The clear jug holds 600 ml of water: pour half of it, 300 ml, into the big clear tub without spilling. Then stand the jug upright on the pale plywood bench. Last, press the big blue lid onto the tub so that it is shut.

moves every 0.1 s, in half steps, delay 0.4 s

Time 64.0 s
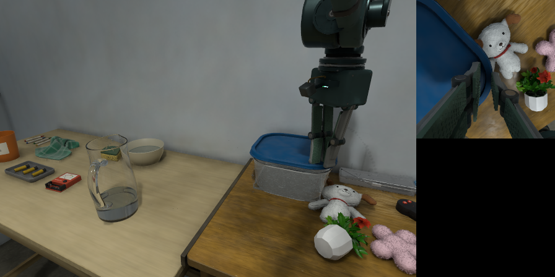C520 R573563387501600500534499406018e482442263

hold
hold
hold
hold
hold
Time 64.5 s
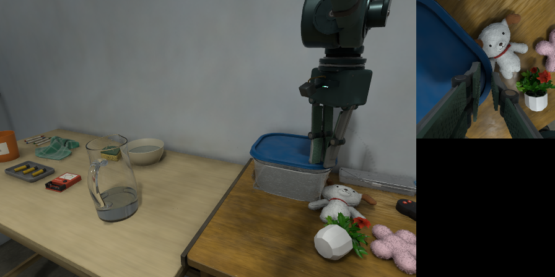C520 R573563387501600500534499406018e482442263

hold
hold
hold
hold
R499504502
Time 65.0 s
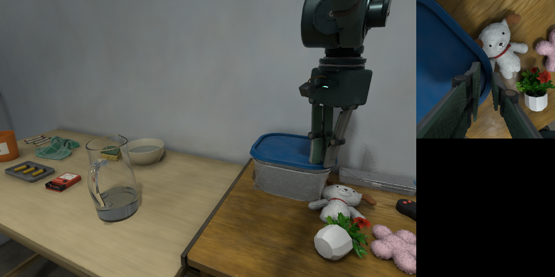C520 R573563387501600500534499406018e482442263

R499508502
R499510502
R500510500
R500510500
R500508500
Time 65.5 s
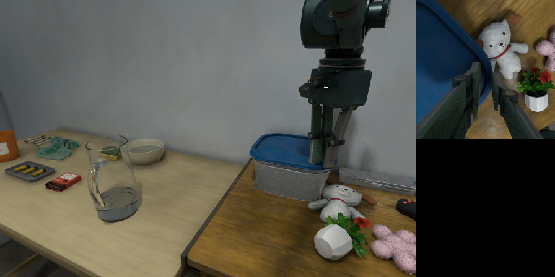C520 R573564387501600500534499406018e482442263

R500506500
R500506500
R500506500
R500504500
R500504500
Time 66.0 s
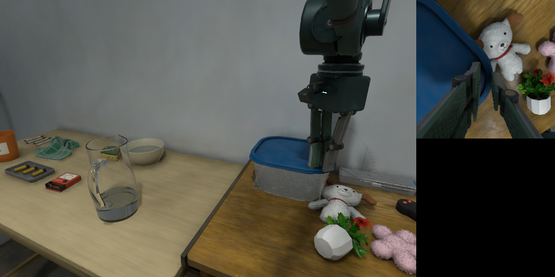C520 R573567387501600500534499406018e482443264

R500506500
R501506498
R500506500
R500500500500500500500
hold
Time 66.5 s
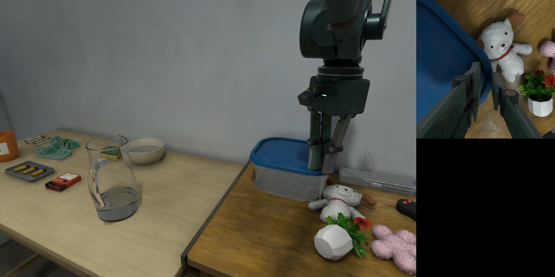C520 R573568387500600500534500406018e482443264

hold
hold
hold
hold
hold
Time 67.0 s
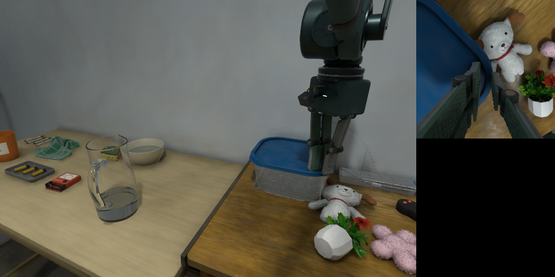C520 R573568387500600501534501406018e482443264

hold
hold
hold
R500500500497500501516
hold
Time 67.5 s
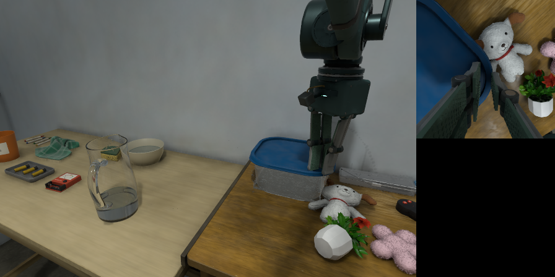C520 R573568387500600501534500406018e482443264

hold
R500502500500500500500
hold
hold
hold
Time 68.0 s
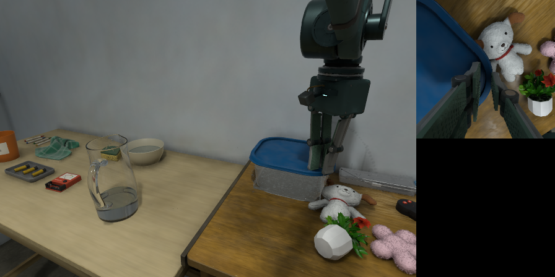C520 R573568387500600500534500406018e483443264

hold
hold
R498484504
R497470512
R486470538
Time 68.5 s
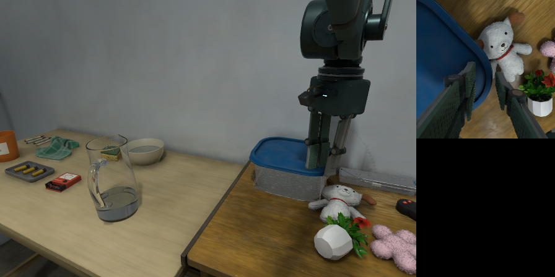C520 R573568387500600500534500406034e483443264

R476482566
R468492584
R469502587
R471508583
R478512567
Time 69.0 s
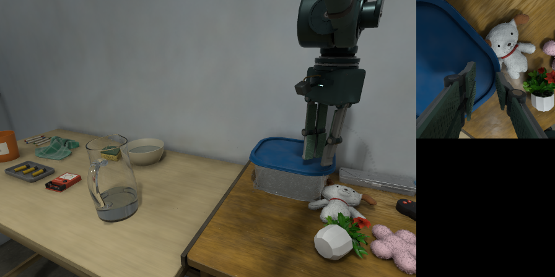C520 R571563393500600500534500406034e482443265

R485520539
R494526513
R501524503
R502518501
R500516500
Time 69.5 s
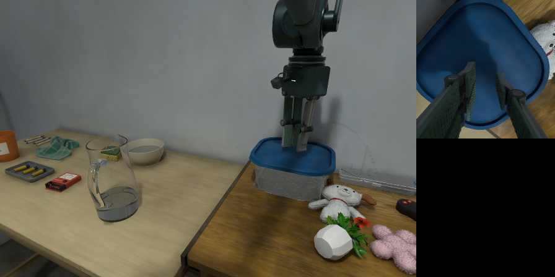C520 R563564414500600498534498406034e483452279

R498516499
R500522500
R500528500
R500532500
R500532500
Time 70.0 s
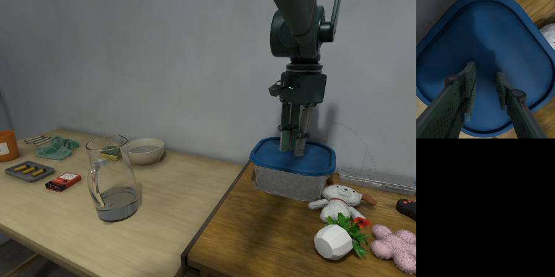C520 R563568415500600500534500406034e484453281

hold
hold
hold
hold
hold
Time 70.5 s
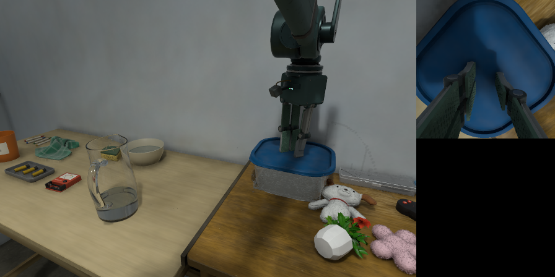C520 R563569415500600501534501406034e484453280

hold
hold
hold
hold
hold
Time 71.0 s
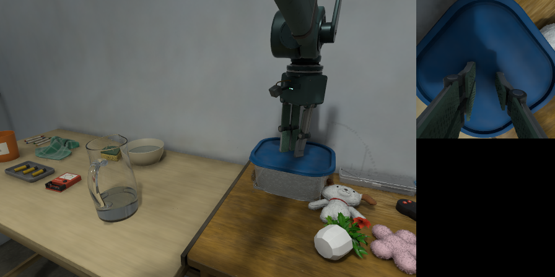C520 R563569415500600501534501406034e484453280

hold
hold
R499520502
R498504499498500499536
R497474492
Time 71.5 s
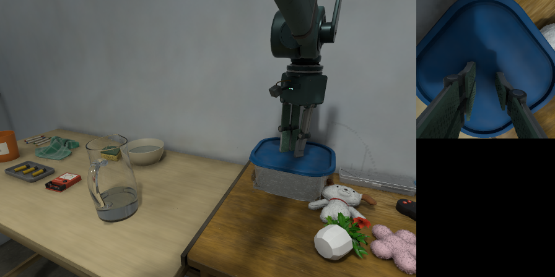C520 R563569415500600501534501406034e484453280

R491442481498500499540
R484430462500500500540
R475434446500500500540
R468438432500500500540
R465442428500500500540
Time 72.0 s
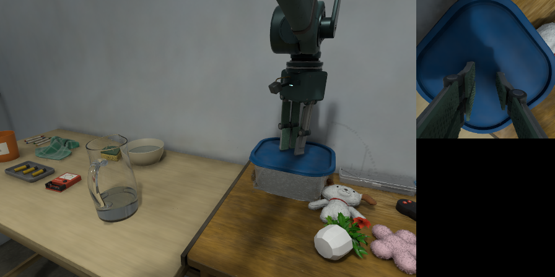C520 R563564413500600500534500406043e483452279

R470446428499500502540
R472454438497500501538
R480466455
R486478472
R497492488
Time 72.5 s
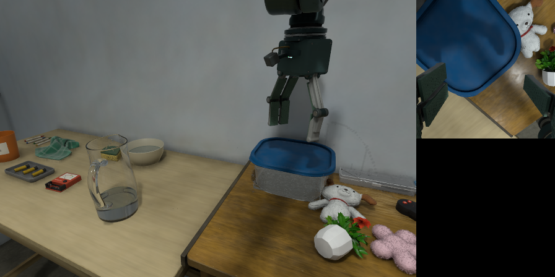C520 R555546397501600501534501406137e474439263

hold
hold
R500502500
hold
hold
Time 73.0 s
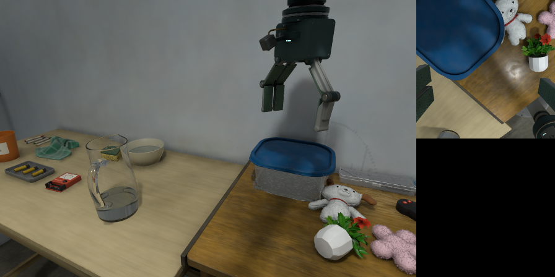C520 R551540388501600500534500406164e468433252

hold
hold
hold
hold
hold
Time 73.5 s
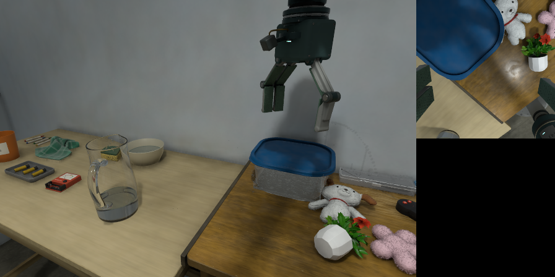C520 R551540388501600500534500406164e468433253

hold
hold
hold
hold
hold
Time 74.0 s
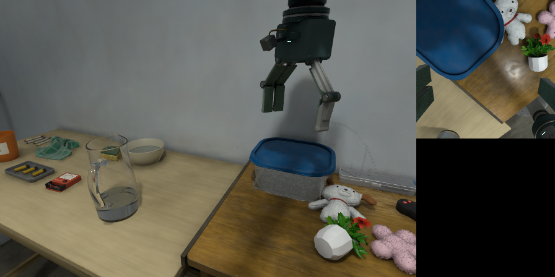C520 R551540388500600500534500406164e468433253

hold
hold
hold
hold
hold
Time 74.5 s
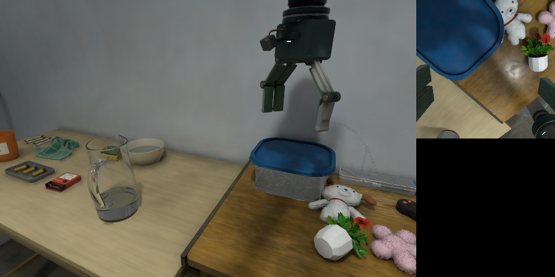C520 R551540388500600500534500406164e468433253

hold
hold
hold
hold
hold
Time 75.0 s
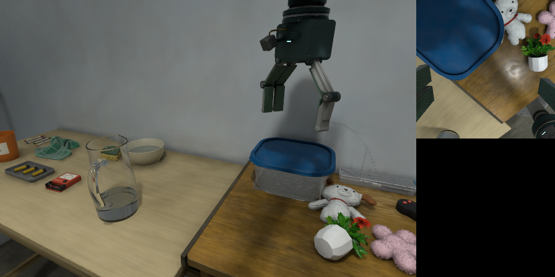C520 R551540388500600500534500406164e468433253

hold
hold
hold
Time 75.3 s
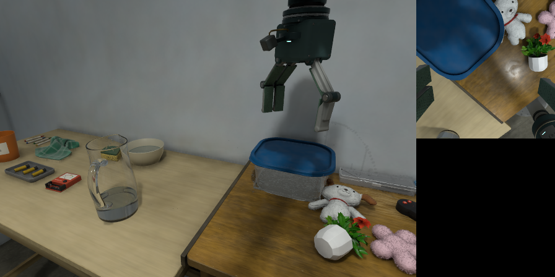C520 R551540388500600500534500406164e468433253

hold
hold
hold
hold
hold
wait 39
done
